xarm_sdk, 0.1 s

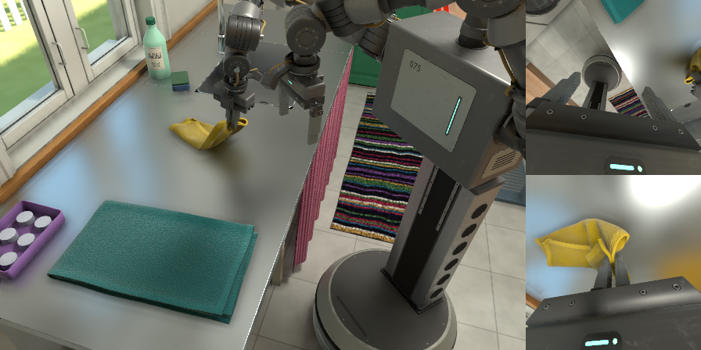R 473 -381 106, 7 -11 -99, -51 85 -13, 8. L 453 -60 299, 0 0 -100, 0 -100 0, 110. Camera 862 563 821, -34 -66 -67, -89 46 1
right.set_servo_cartesian([473.2, -380.8, 105.9, -172.8, 0.2, -149.2])
right.set_gripper_position(60)
left.set_servo_cartesian([452.9, -59.5, 299.3, -179.9, 0.0, 0.0])
left.set_gripper_position(850)

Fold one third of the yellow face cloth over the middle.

right.set_servo_cartesian([490.5, -409.7, 158.6, -169.6, -0.2, -149.2])
right.set_gripper_position(34)
left.set_servo_cartesian([453.4, -59.2, 298.9, -180.0, 0.0, 0.1])
